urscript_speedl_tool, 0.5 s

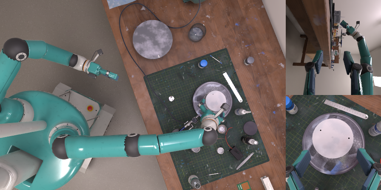R 330 1067 19, 34 81 49, 82 0 -57, 96. L -138 1135 174, 93 0 -37, 0 -100 0, 46. Camera 1149, 0 100 7, 100 0 0

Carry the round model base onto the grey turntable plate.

speedl(in_tool([-0.008, -0.003, 0.049, -0.02, -0.05, 0.04]), a=5) # right
rq_move(0) # right
speedl(in_tool([0.000, 0.000, 0.000, 0.00, 0.00, 0.00]), a=5) # left
rq_move(132) # left
